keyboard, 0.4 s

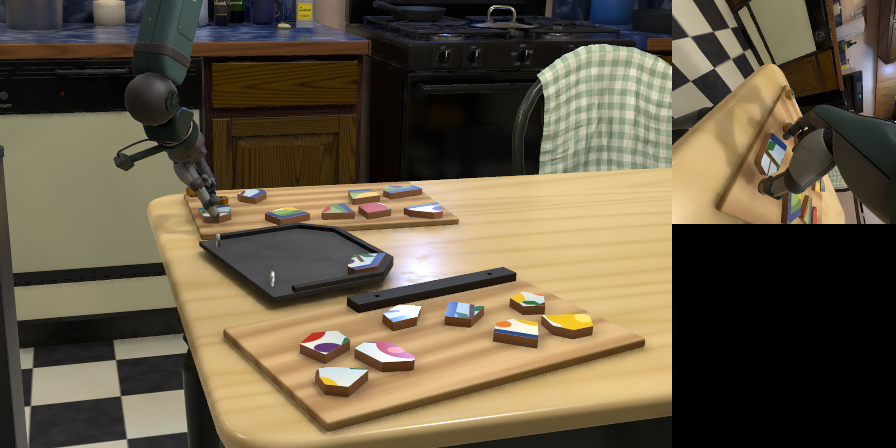R -191 417 1455, 46 88 5, -11 0 99, 47, tips 15 4 124, 15 89 126, 6 43 74. Base. Camera 1198, 1 29 96, 100 -2 0

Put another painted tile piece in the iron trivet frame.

> f8 x2 thumb 0 1 0 index 0 -2 0 middle 0 0 1
